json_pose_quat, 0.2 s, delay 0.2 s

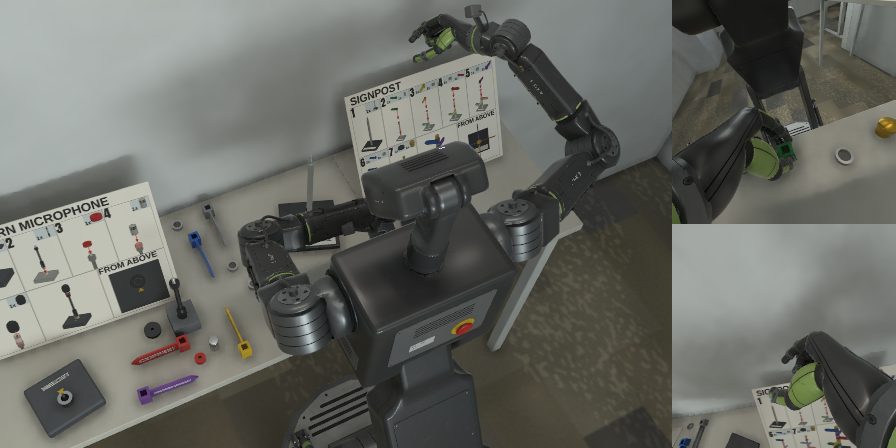R 531 -289 423, 28 72 -64, 93 -36 0, 27, tips 15 18 125, 15 76 126, 6 43 74, -10 40 66, -22 39 59. L 201 -30 32, -1 38 -93, 100 5 1, 18, tips 14 -31 124, 23 -63 125, 6 -64 125, -9 -40 62, -21 -39 56. Base. Camera -487 474 1590, 48 -28 -83, -44 -90 5
{"right": {"position": [0.531, -0.289, 0.423], "rotation": [0.239, -0.746, -0.513, -0.350], "gripper": 0.027, "thumb": [0.015, 0.018, 0.125], "index": [0.015, 0.076, 0.126], "middle": [0.006, 0.043, 0.074], "ring": [-0.010, 0.040, 0.066], "little": [-0.022, 0.039, 0.059]}, "left": {"position": [0.201, -0.030, 0.032], "rotation": [0.137, -0.676, -0.712, -0.134], "gripper": 0.018, "thumb": [0.014, -0.031, 0.124], "index": [0.023, -0.063, 0.125], "middle": [0.006, -0.064, 0.125], "ring": [-0.009, -0.040, 0.062], "little": [-0.021, -0.039, 0.056]}, "base": [0.000, 0.000, 0.000]}

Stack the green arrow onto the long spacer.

{"right": {"rotation": [0.239, -0.746, -0.514, -0.350], "thumb": [0.015, 0.017, 0.125], "middle": [0.006, 0.043, 0.073], "little": [-0.022, 0.040, 0.059]}, "left": {"position": [0.201, -0.029, 0.033], "gripper": 0.003, "thumb": [0.018, -0.061, 0.111], "index": [0.021, -0.047, 0.119], "middle": [0.005, -0.050, 0.119], "ring": [-0.009, -0.041, 0.057], "little": [-0.021, -0.041, 0.053]}}
